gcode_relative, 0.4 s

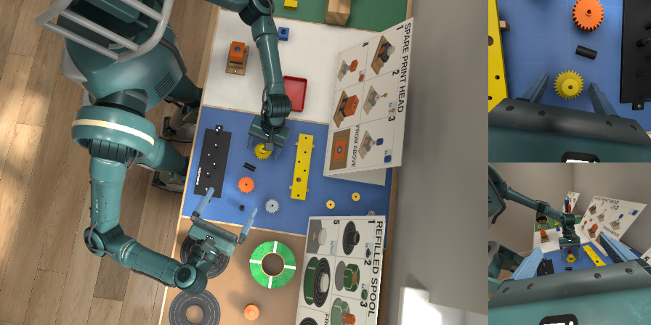R 335 -305 265, 29 95 -14, 95 -27 17, 110. L 393 -98 17, -9 -38 -92, -97 24 0, 76. Base. Camera 382 -445 1368, -3 22 -98, 99 16 1

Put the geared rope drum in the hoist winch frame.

T2 G91 G1 X0.1 Y0.3 Z0.4 A-0.1 B-0.1 C0.1 S46.0
